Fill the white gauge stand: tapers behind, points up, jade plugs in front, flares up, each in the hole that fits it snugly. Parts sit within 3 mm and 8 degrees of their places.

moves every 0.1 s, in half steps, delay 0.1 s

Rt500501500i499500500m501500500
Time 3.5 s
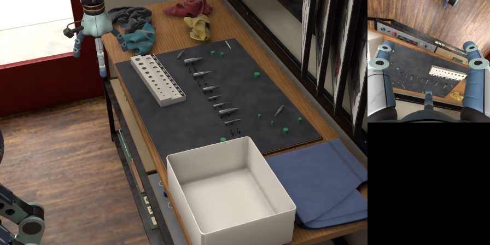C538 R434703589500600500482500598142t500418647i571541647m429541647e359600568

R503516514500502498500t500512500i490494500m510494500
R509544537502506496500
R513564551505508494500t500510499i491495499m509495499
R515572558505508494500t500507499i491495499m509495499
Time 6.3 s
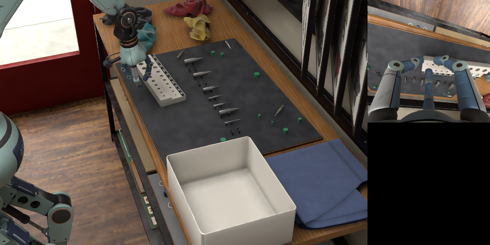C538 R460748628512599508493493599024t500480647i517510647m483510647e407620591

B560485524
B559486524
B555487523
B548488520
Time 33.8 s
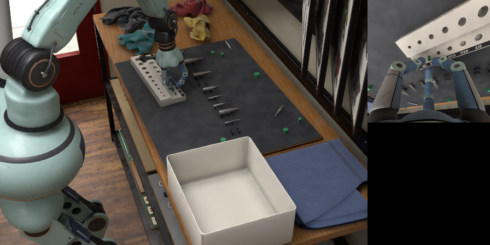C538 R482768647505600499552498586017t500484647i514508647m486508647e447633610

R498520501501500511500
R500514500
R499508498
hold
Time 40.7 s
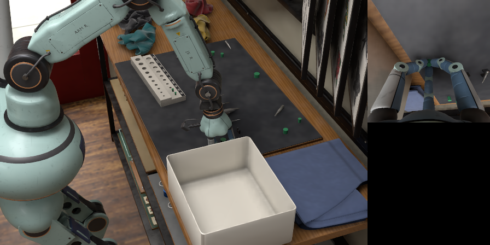C538 R520775566514599501546493588005t500489646i510507646m492504645e469637566

R498498499
R496484507
R493468519
R483458541
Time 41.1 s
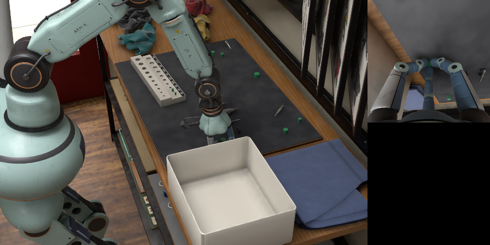C538 R518770568514599501546493588005t500489646i510507647m492504645e467634567

R470454562498500499500
R464456579
R459464588
R456470592
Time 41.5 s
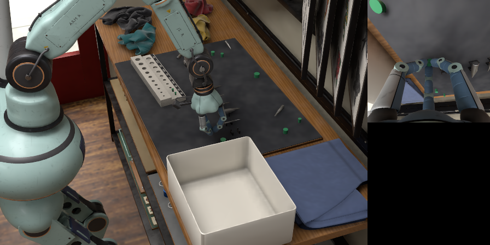C538 R510762586514599499546494589005t500489646i510507647m493504645e459625575

R458474594
R457480598
R455486597
R455492597500500500500
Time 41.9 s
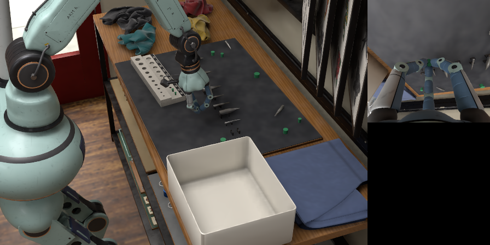C538 R500757607514599499546494589005t500489646i510507647m493504645e451621586

R457496598i498495498
R457500598
R455506596
R455514597
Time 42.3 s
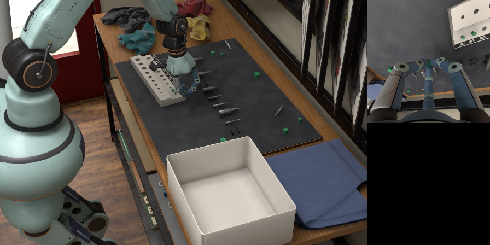C538 R490758629515599499546494589005t500489646i510506647m493504645e446622597

R458520594
R461524589500500500500
R463528581
R469532566
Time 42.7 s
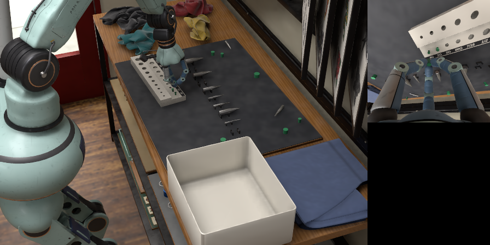C538 R483763646515599498546495589005t500489646i510506647m493504645e443628609

R479530548
R489520524
R496512507
hold
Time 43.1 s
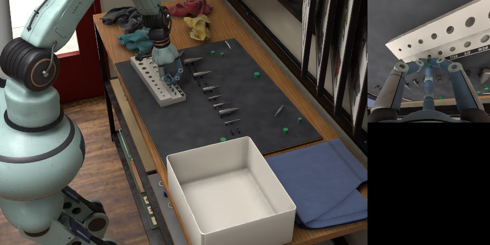C538 R479768652515599498546495589005t500489646i510506647m493504645e443633614

hold
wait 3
R500502500
R498508499502500499500
R496510499504500499500
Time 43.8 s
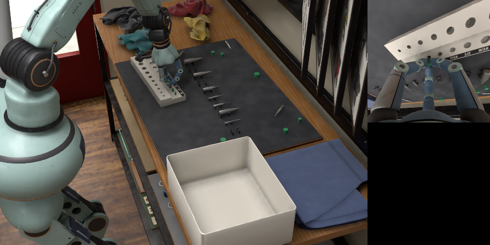C538 R480768652515599499546494589005t500489646i510506647m493504645e443633614

R498508499
R502508501
R504508501
R504506499
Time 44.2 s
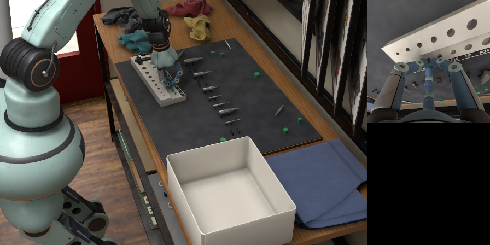C538 R479770652515599501546492588005t500489646i510506647m493504645e444634615

R502504499
hold
R500502500
hold
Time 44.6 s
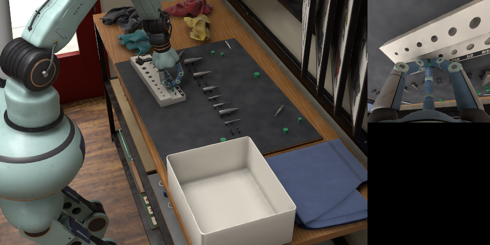C538 R480771652515599501546492588005t500489646i510506647m493504645e444634615

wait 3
Rt500502499i498497499
Rt500501500i500499500
Rt500498500i501501500m499501500
Rt500496500i503502500m497502500
Rt500495500i504502500m496502500
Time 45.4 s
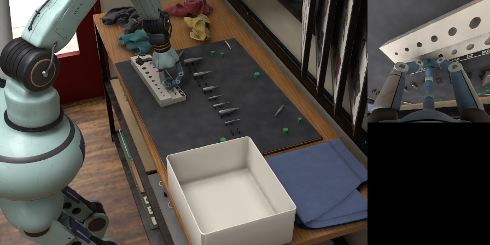C538 R480771652515599501546492588009t500487646i511507646m491505645e444634615

hold
Ri504502500
Rt500497501
Rt500497501i503501501
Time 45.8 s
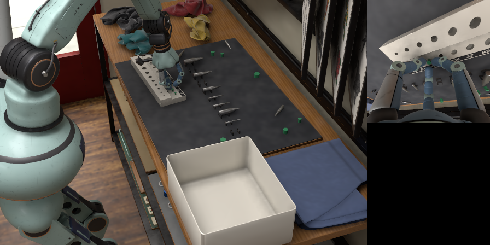C538 R480771652515599501546492588015t500484646i514509646m489507645e444635615

hold
Rt500497501
Rt500497501
Rt500497501
R500498500t500494501i505502501m497502501
R505486497501500498500t500494501m496503501
R517474492i503501500m496502501
R540472482501500498500t500501500i499500500m497502501
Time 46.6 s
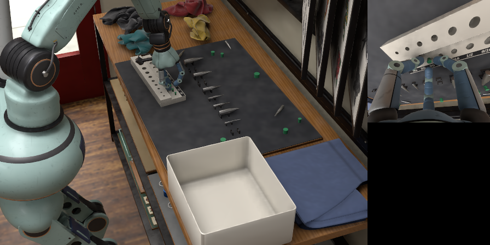C538 R481769652516599501546492588023t500479647i518510647m486508646e444632613

R564476472501500496500m498501501
R582480464500498494500
R590482460500498494500t500501500
R594486459500500492500
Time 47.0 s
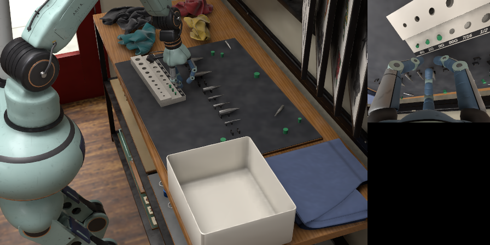C538 R496764646519598501545490589023t500480647i517510647m484510647e449632607

R595488457500500492500
R595492457500498492500
R595494457500498492500
R597494456500498492500
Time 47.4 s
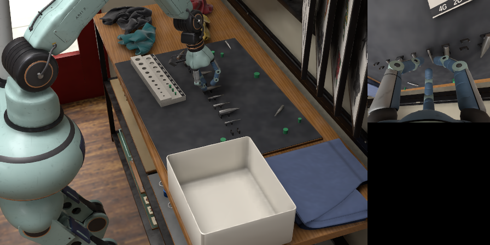C538 R519761635525597502543487589023t500481647i517510647m484510647e457635600

R597496456500498492500
R597498456500500492500
R597500458500500492500
R597502458500498492500
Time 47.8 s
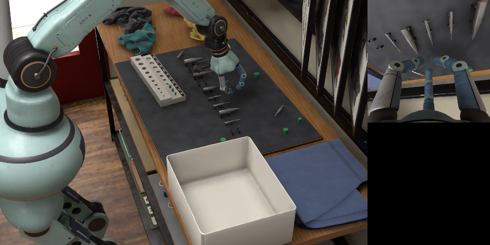C538 R538760627529596502542485589023t500481647i517510647m484510647e465642595

R597504458500498492500
R595504457500500492500
R595506456500500492500
R595510457500498492500
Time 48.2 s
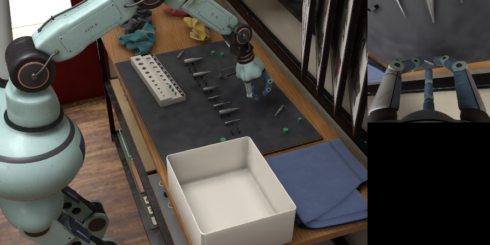C538 R560761618533594503541483590023t500481647i517510647m484510647e473654589

R594512459501498490500
R587514462500500492500
R580514466500500492500
R566516472
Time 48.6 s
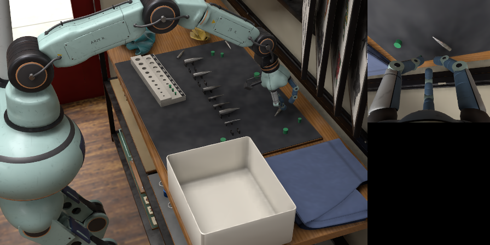C538 R579764609538593503539481590023t500481647i517510647m484510647e480673584

R549516480500498494500
R524514490
R507508498
R502502501
